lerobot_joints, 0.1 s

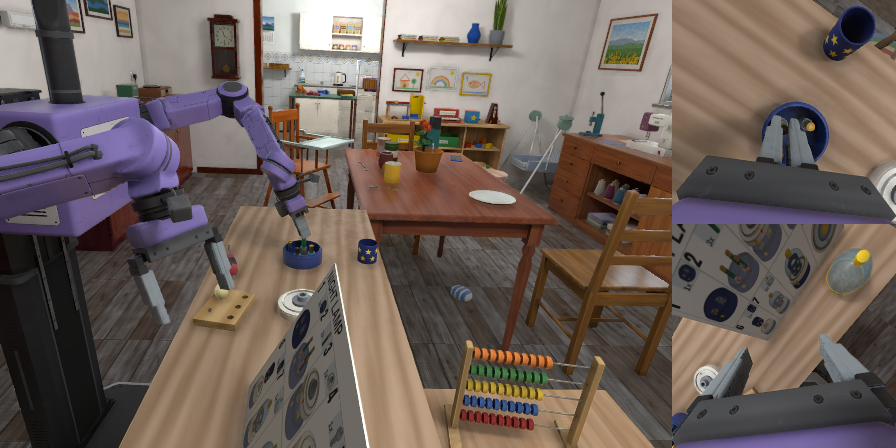R joints 124 92 69 124 44 109 37, 446 -413 1002, 31 -15 -94, -63 -77 -9, 94. L joints 108 37 56 104 54 77 75, 551 183 858, 33 15 -93, 43 -90 0, 12. Torso joints 716. Base. Camera 643 -925 1328, 0 93 -37, 100 2 5
{"right_j1.pos": 123.6, "right_j2.pos": 92.0, "right_j3.pos": 68.6, "right_j4.pos": 124.5, "right_j5.pos": 43.6, "right_j6.pos": 109.2, "right_j7.pos": 36.6, "right_grip.pos": 100, "left_j1.pos": 107.9, "left_j2.pos": 37.3, "left_j3.pos": 55.8, "left_j4.pos": 104.4, "left_j5.pos": 54.1, "left_j6.pos": 76.6, "left_j7.pos": 75.1, "left_grip.pos": 12, "t1.pos": 716.5, "forward.pos": 0.0, "left.pos": 0.0, "turn_left.pos": 0.0}

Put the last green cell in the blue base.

{"right_j1.pos": 123.6, "right_j2.pos": 92.0, "right_j3.pos": 68.6, "right_j4.pos": 124.5, "right_j5.pos": 43.6, "right_j6.pos": 109.2, "right_j7.pos": 36.6, "right_grip.pos": 100, "left_j1.pos": 107.1, "left_j2.pos": 37.2, "left_j3.pos": 55.6, "left_j4.pos": 104.2, "left_j5.pos": 53.5, "left_j6.pos": 75.9, "left_j7.pos": 75.7, "left_grip.pos": 0, "t1.pos": 716.5, "forward.pos": 0.0, "left.pos": 0.0, "turn_left.pos": 0.0}
